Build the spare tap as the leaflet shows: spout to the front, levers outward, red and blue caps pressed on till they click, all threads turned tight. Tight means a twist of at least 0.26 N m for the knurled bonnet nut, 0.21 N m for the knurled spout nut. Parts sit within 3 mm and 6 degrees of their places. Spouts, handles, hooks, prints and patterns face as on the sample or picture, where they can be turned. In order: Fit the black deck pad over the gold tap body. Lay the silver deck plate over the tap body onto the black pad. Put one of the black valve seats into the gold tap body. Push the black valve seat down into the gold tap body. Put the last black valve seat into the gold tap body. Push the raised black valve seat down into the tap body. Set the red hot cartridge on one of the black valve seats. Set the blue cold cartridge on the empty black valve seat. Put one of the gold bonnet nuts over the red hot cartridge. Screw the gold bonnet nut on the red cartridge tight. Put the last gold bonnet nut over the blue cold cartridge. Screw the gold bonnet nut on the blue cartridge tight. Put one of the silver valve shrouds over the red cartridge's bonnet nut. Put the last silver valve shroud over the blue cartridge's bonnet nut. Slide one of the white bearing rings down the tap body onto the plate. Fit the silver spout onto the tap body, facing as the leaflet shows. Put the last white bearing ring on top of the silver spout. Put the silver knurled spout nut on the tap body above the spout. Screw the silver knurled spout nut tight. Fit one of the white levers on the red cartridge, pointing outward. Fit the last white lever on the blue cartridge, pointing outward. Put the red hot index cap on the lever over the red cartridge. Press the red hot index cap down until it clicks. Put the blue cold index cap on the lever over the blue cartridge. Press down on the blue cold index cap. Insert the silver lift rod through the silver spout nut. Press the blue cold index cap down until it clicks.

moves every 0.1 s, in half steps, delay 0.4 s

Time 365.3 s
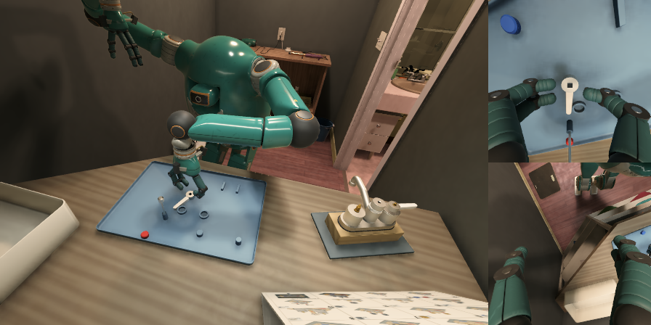C538 R397563468501600499583498444126t500425646i512574647m488574647e355535522 L469633371500600500582500442036t500527630i512474631m488474631e544572371

hold
Lt500495500i500504500m500504500
Lt500494500i500505500m500505500
Li500505500m500505500
Li500505500m500505500
Lt500498500i500505500m500505500
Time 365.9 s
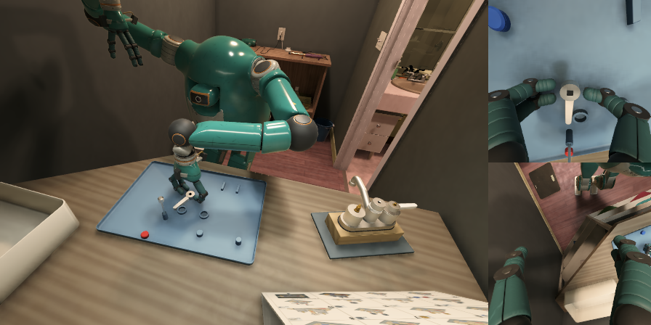C538 R397562468501600499583498444126t500425646i512574647m488574647e355535522 L469638371500600500582500443036t500527630i512474631m488474631e544575371

Li500505500m500505500
Lt500497500i500505500m500505500
Lt500501499i500501499m500501499
Lt500497497i500502498m500503498
L500500500t500494496i500505497m500505497
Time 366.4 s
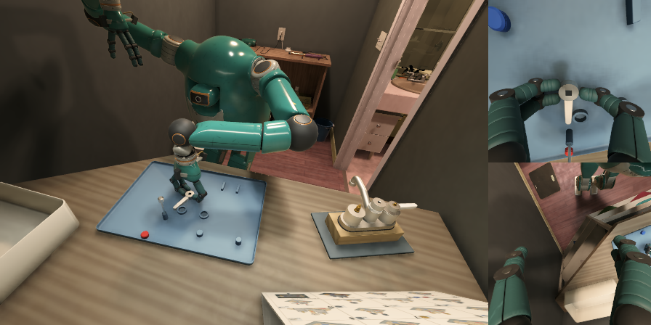C538 R397563468501600499583498444126t500425646i512574647m488574647e355535522 L469638371500600500582500443024t500521630i512481631m488480631e544575371

Lt500491495i500506497m500506497
L500494500t500492496
L500488500t500492497i500508497m500508497
L500480500e499484498
L500476500e499480498
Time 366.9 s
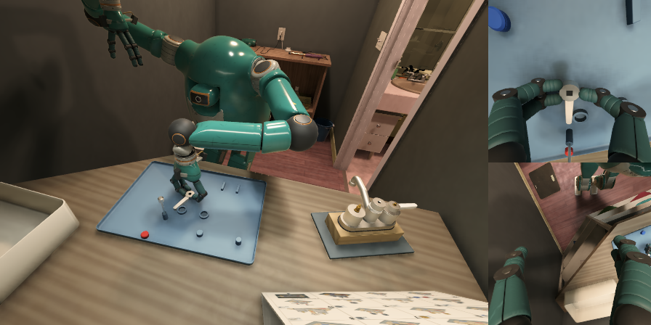C538 R397563468501600499583498444126t500425646i512574647m488574647e355535522 L469638371500600500582500443021t500521629i512483630m488483630e544575371

L500476500m500508496
L500480500
L500488500
hold
hold
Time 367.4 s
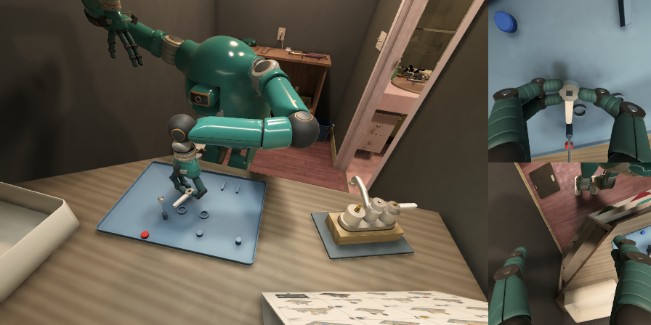C538 R397563468501600499583498444126t500425646i512574647m488574647e355535522 L469634371500600500582500443020t500520629i512483631m488483631e544572371

hold
hold
L509484496500502500500
L525468494500508500500
L547462489500512500500
L570468484500516500500
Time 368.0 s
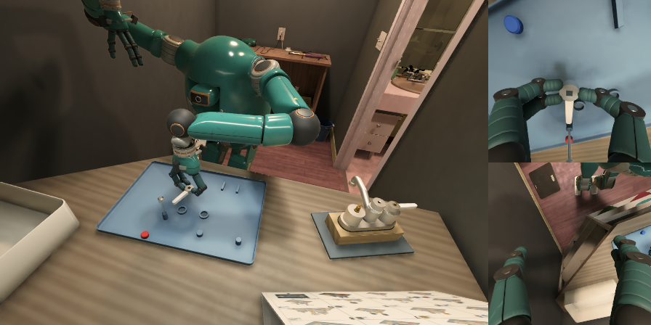C538 R397563468501600499583498444126t500425646i512574647m488574647e355535522 L469631371500600500582500443020t500520629i512483631m488483631e544571371

L586470478500518500500
L595468475502520499500
L598468475502522499500
L598468475502522499500
L598468475502520499500
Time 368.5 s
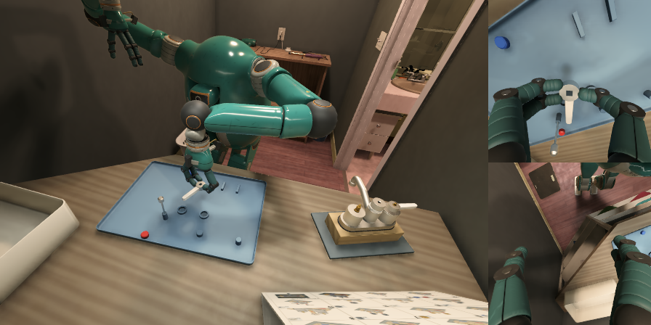C538 R397563468501600499583498444126t500425646i512574647m488574647e355535522 L481623368499600500576500435020t500520629i512483631m488483631e554565373

L598468475501520502500
L598468475503520501500
L596468476502520499500
L596468476500522500500
L597468473500522500500
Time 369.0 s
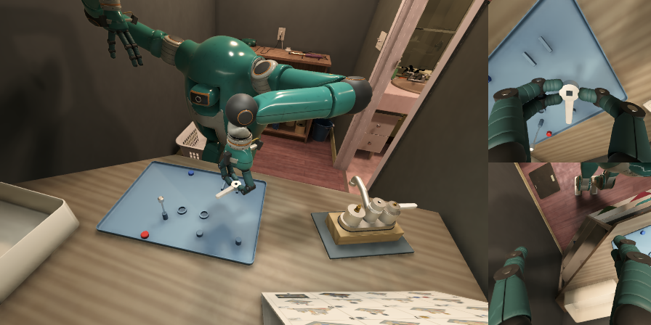C538 R397563468501600499583498444126t500425646i512574647m488574647e355535522 L508615361499600501562501421020t500520629i512483631m488483631e576554386

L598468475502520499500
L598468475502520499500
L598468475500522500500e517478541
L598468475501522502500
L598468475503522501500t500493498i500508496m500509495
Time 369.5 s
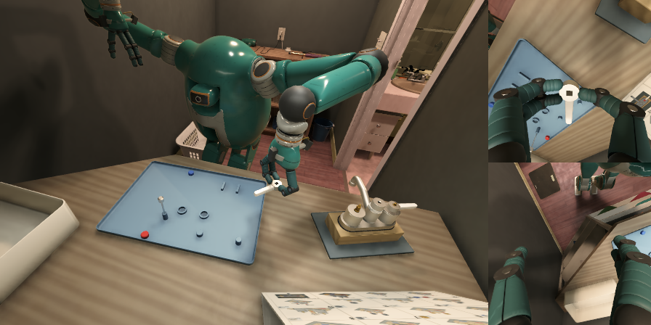C538 R397563468501600499583498444126t500425646i512574647m488574647e355535522 L534606354498600502545503411020t500520629i512483631m488483631e589540403

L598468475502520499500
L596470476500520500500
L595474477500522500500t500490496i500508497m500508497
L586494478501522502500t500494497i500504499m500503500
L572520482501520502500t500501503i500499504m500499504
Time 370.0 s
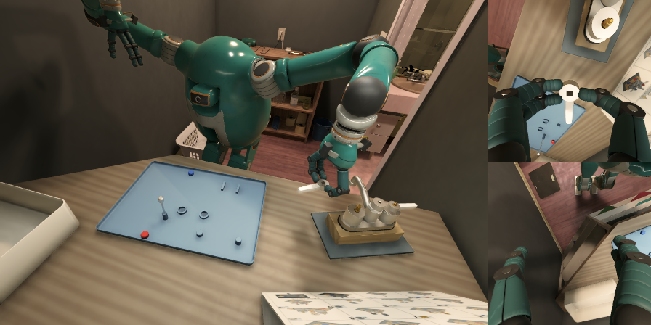C538 R397562468501600499583498444126t500425646i512574647m488574647e355536522 L561597347497600504527505404020t500520629i512483631m488483631e593534413

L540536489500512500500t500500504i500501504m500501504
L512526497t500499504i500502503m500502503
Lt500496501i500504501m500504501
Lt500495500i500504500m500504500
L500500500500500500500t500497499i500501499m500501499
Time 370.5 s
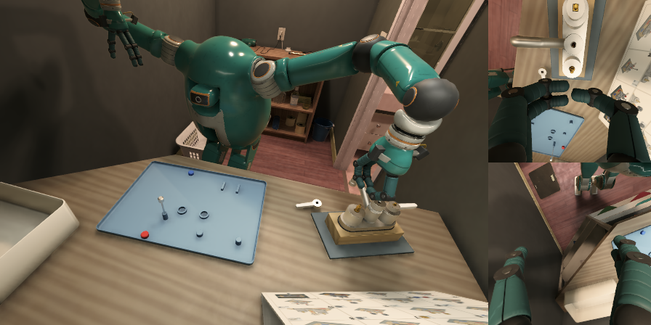C538 R397563468501600499583498444126t500425646i512574647m488574647e355536522 L583596341496600505509505401004t500512627i512491629m488491629e593534413

Lt500501502i500497502m500497502
Lt500514511i500484511m500483511
Lt500538519i500459519m500459519
Lt500553515i500442514m500442514
Lt500551505i500449504m500449504
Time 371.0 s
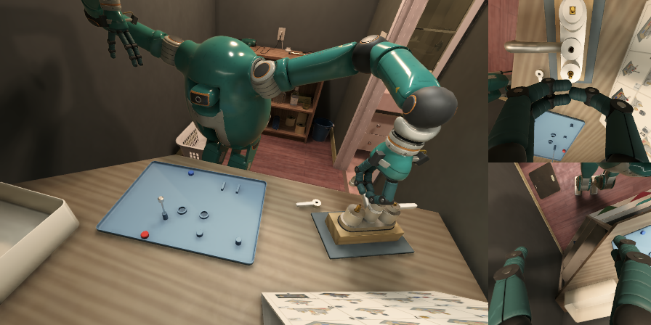C538 R397562468501600499583498444126t500425646i512574647m488574647e355536522 L584598341496600505508505400000t500507629i512494631m488495631e593534413

Lt500533498i500469497m500469497
Lm500487497
Lt500506498
Lt500503498i500498499
L490500499501502497500t500493499i500507499m500508499
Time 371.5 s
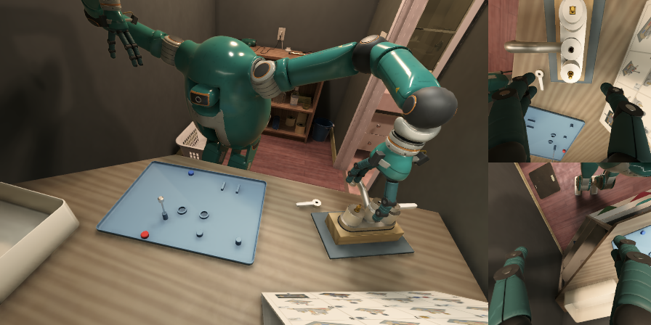C538 R397563468501600499583498444126t500425646i512574647m488574647e355536522 L584598341496600505508505401114t500565648i512434649m488434649e593534413

L470498498501504494500t500488500i500511500m500511500
L455500500503506491500t500487500i500511500m500511500
L448504505505510485500t500491500i500511500m500511500
L450508511506512480500t500494500i500511500m500511500
L454514517505514478500t500495500i500511500m500511500
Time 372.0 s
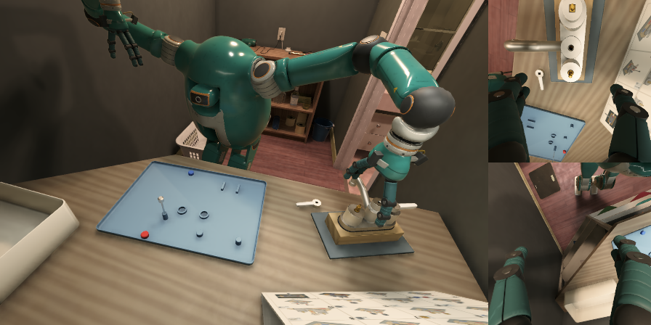C538 R397562468501600499583498444126t500425646i512574647m488574647e355536522 L582598341498600505507506400122t500570646i512431647m488432647e593535413

L460518523505514478500t500495500i500511500m500511500
L463522528506514480500t500494500i500511500m500511500
L466524529506514480500t500493500i500511500m500511500
L468526532506514480500t500492500i500511500m500511500
L468526532506512480500t500491500i500512500m500512500
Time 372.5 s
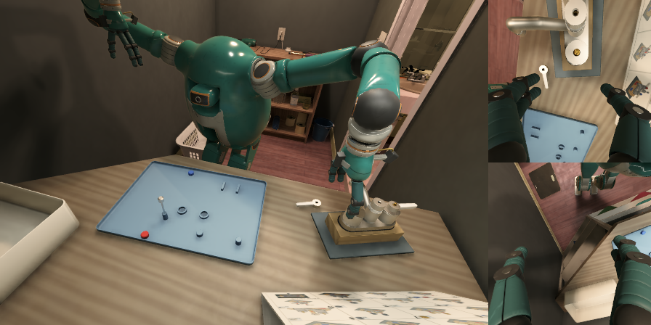C538 R397563468501600499583498444126t500425646i512574647m488574647e355536522 L570600344515598509498509400091t500557646i512448647m488449647e591537408

L468526532506512480500t500491500i500512500m500512500
L468526532508514478500t500491500i500512500m500512500
L468528532508514478500t500491500i500513500m500513500
L468528532506512480500t500489499i500513499m500513499
L470530531506512480500t500488499i500512499m500512499
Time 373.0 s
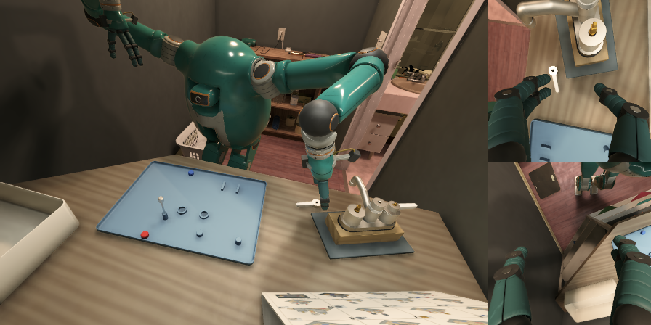C538 R397562468501600499583498444126t500425646i512574647m488574647e355536522 L561607353536593511488516402063t500546646i512465647m488465647e589540403

L473534529506514480500t500487500i500506500m500506500
L478540526506514480500t500488500i500504500m500504500
L486544519506512480500t500488500
L491548513505510482500t500498499i500503499m500503499
L497548509504508488500t500496498i500506498m500506498e480530480
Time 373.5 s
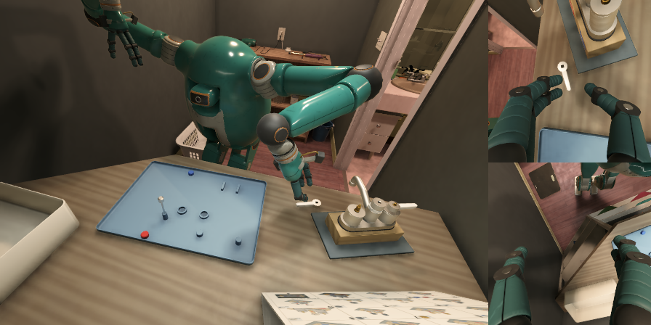C538 R397562468501600499583498444126t500425646i512574647m488574647e355536522 L553614362555583510479525405030t500530645i512483646m488483646e585549395

L502542503t500499500i500501500m500501500
L503530501t500494499i500502499m500502499
Lt500490497i500504498m500505498
Lt500499501i500498501m500498501
Lt500501501i500500501m500499501
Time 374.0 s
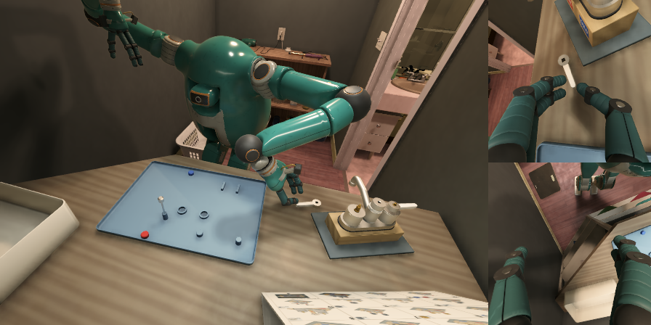C538 R397562468501600499583498444126t500425646i512574647m488574647e355535522 L551626366568573507474532409013t500519644i512488645m488488646e579560387

Lt500503502i500496502m500495502
hold
Lt500501501
L506504501m500499500
L514508500
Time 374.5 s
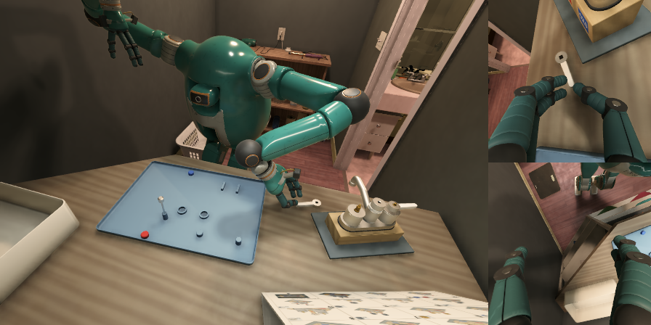C538 R397563468501600499583498444126t500425646i512574647m488574647e355535522 L551629366568573507475532409010t500515645i512488646m488487646e578561386

L522516500500498500500
L523524502
L518526503
L508522502
L503516501
hold
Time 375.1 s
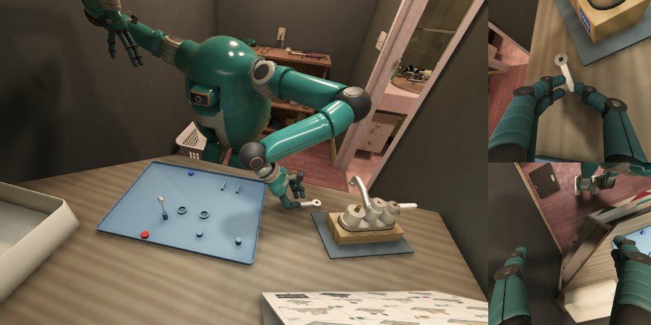C538 R397562468501600499583498444126t500425646i512574647m488574647e355535522 L555632366567573508475532409012t500516646i512486647m488486647e579561387

hold
Lt500502501
Lt500503501
hold
hold
L501504502t500504502
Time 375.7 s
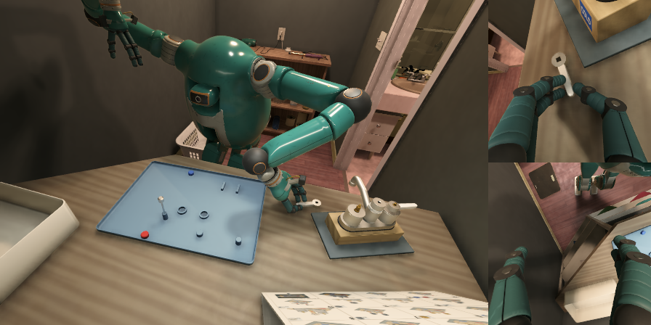C538 R397563468501600499583498444126t500425646i512574647m488574647e355535522 L556635366568573507476531408011t500514645i512486647m488486647e580562388

L500502500t500499501i500504500m500504500
L500500500t500497501i500505500m500505500
Lt500496501i500505500m500505500
Lt500496500i500505500m500505500
Lt500501500i500505500m500500499
Lt500498499i500501500m500503499
Lt500495498i500501499m500504498
hold
Li500501499
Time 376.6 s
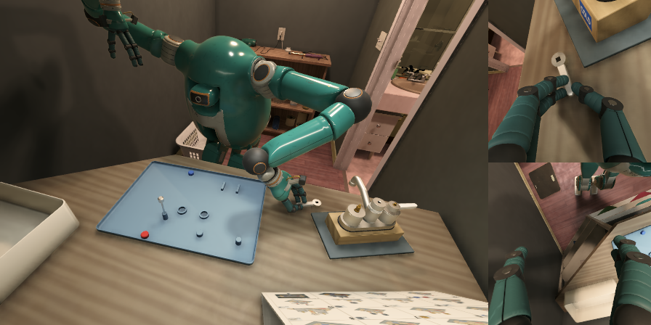C538 R397563468501600499583498444126t500425646i512574647m488574647e355535522 L556635366567573508475532409004t500511646i512491647m488489647e580561388

L500498500t500497499
L500494500
L500490500m500505498
L500488500
L502484499m500503499
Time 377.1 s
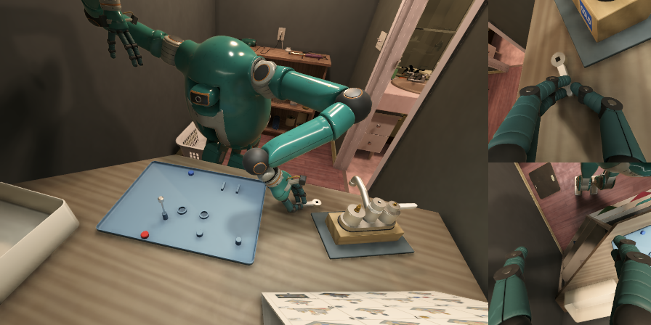C538 R397562468501600499583498444126t500425646i512574647m488574647e355535522 L556635366567573508475532409002t500510645i512494646m488489647e580561388

L503480501499500503500t500499499
L503478501498500508500
L503476501499500513500t500499500
L506476501499500517500
L506478501498500523500m500501500
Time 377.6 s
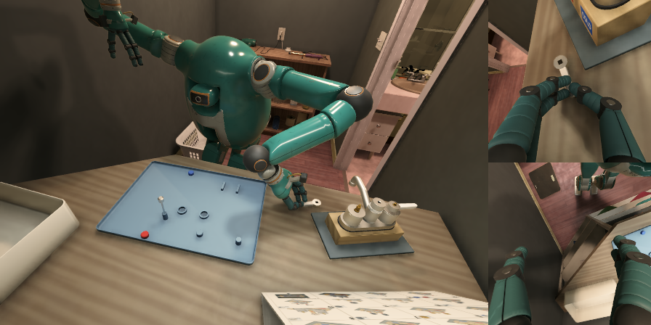C538 R397562468501600499583498444126t500425646i512574647m488574647e355535522 L557632366567573508475532409000t500508645i512494646m488493645e581560388

L506480501498500523500t500499500
L504482500497500521500i500501500
L502490499499500513500m500501500
L500496500
Lt500499500
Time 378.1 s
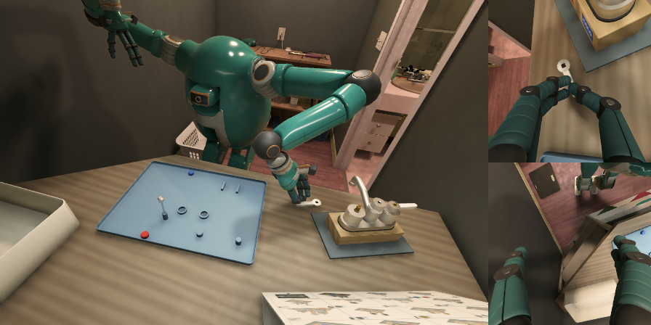C538 R397563468501600499583498444126t500425646i512574647m488574647e355535522 L557626366557582506471527408000t500506644i512494646m488493645e586550395

hold
Li500501500m500501500
hold
hold
Lt500498500i500502500m500501500
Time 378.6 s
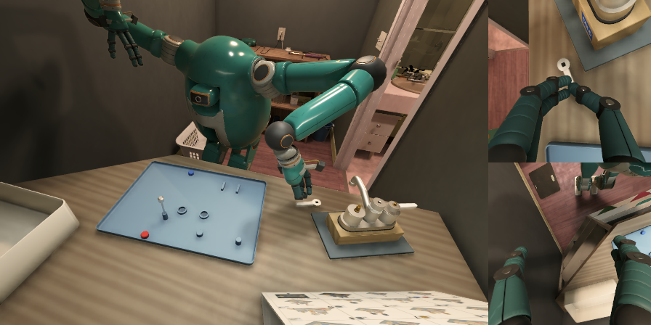C538 R397563468501600499583498444126t500425646i512574647m488574647e355535522 L558624366548587506469523408000t500506644i512495646m488494645e588544400

hold
Lt500498499i500502499
L504502502497492507500t500501499i500499499m500499500
L511506502495482518500t500509500i500492500m500492500
L515506502491478523500t500515501i500486501m500486501
L514506503490476525500t500515501i500486501m500486501
L513506506490476525500
L515508505490476525500i500495500m500496500
L512508504490476525500
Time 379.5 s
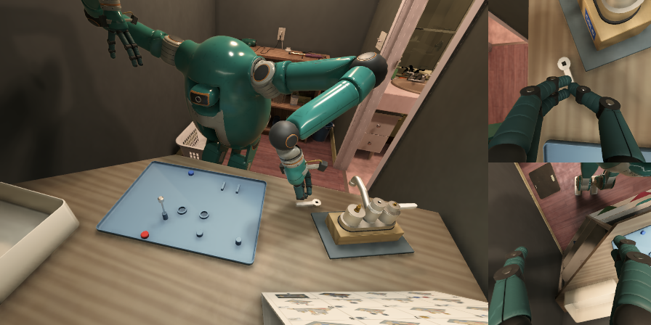C538 R397563468501600499583498444126t500425646i512574647m488574647e355535522 L558625366543590507474520405000t500507644i512493646m488493646e589542403

L511510502492476524500
L509512503492476524500
L508512502490476525500
L506514501493482519500
L504518502497490509500
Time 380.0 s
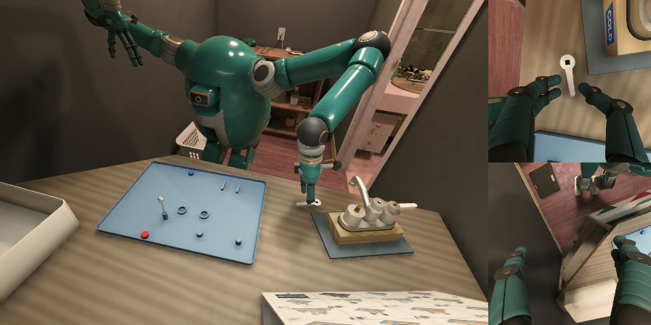C538 R397563468501600499583498444126t500425646i512574647m488574647e355535522 L562627367519598505494506400026t500522645i512480647m488479647e592531414

L501514502498496504500
L500506500
hold
hold
hold
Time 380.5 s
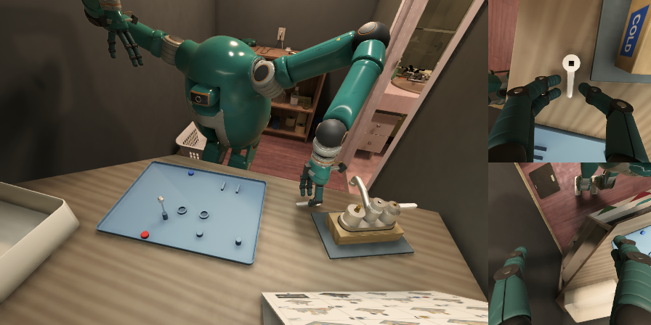C538 R397562468501600499583498444126t500425646i512574647m488574647e355535522 L563631368501600500511500401026t500522645i512479647m488479647e593528420

L500510500
L500522500
L500524500
L500520500
L500512500
hold
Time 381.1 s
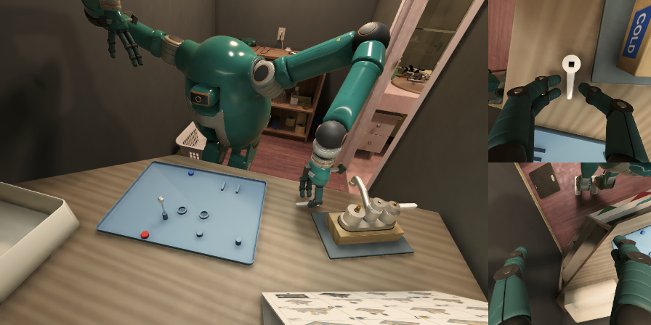C538 R397562468501600499583498444126t500425646i512574647m488574647e355535522 L563632368500600500512500401026t500522645i512479647m488479647e593528419

hold
hold
L499502498m500499501
Lt500496500i500503500m500503500
L499500498t500495500i500504500m500504500
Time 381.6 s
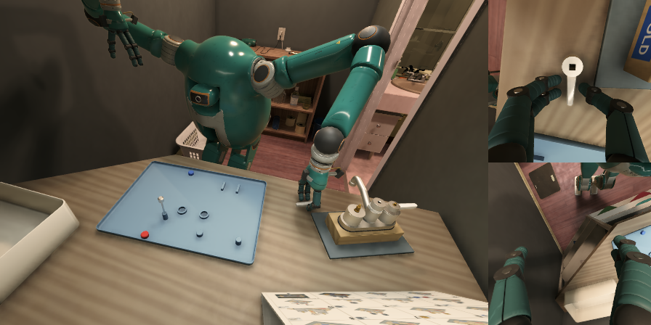C538 R397563468501600499583498444126t500425646i512574647m488574647e355535522 L563636368500600500512500401025t500522645i512480646m488480646e593529417

hold
Lt500495500i500504500m500504500
Lt500495500i500504500m500504500
Li500504500m500504500
Lt500495500i500504500m500504500
Lt500500501i500504500m500504500
Lt500498499i500501500m500501500
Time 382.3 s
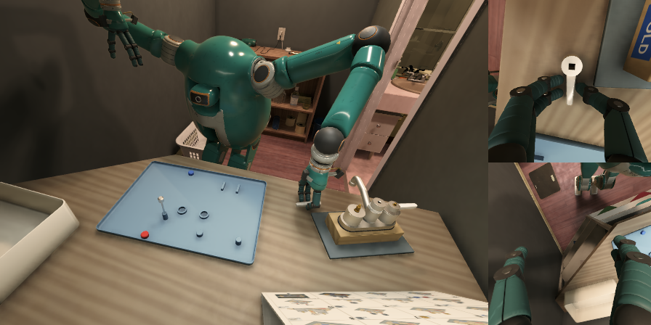C538 R397563468501600499583498444126t500425646i512574647m488574647e355535522 L563636368500600500512500401017t500517645i512483646m488483646e593529417

Lt500495497i500503498m500503498
Lt500491496i500505498m500505498
Li500506498
Li500506498m500506498
L500496500
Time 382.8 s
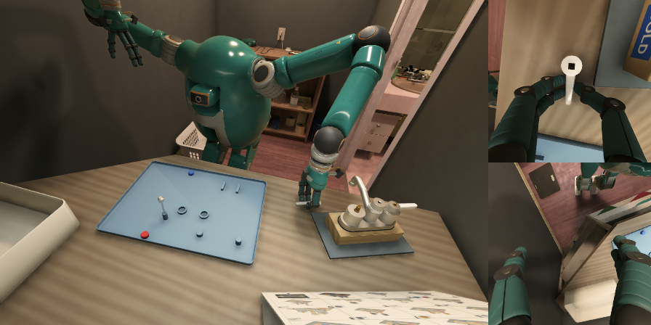C538 R397563468501600499583498444126t500425646i512574647m488574647e355535522 L563636368500600500512500401010t500514646i512487647m488487647e593529417

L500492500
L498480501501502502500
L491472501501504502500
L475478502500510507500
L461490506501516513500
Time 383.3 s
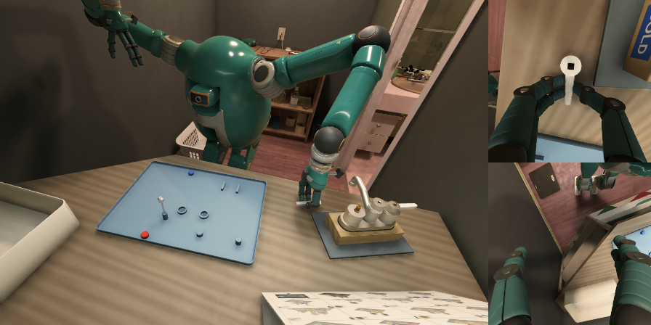C538 R397563468501600499583498444126t500425646i512574647m488574647e355535522 L563636368500600500512500401009t500512645i512487646m488487646e593529417

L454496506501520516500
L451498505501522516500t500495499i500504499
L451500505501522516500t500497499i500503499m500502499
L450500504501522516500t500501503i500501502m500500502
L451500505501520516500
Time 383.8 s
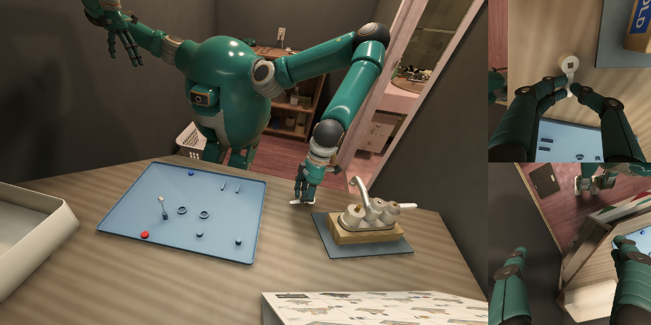C538 R397562468501600499583498444126t500425646i512574647m488574647e355535522 L556631369493600501502501400000t500507643i512491645m488491645e593528419

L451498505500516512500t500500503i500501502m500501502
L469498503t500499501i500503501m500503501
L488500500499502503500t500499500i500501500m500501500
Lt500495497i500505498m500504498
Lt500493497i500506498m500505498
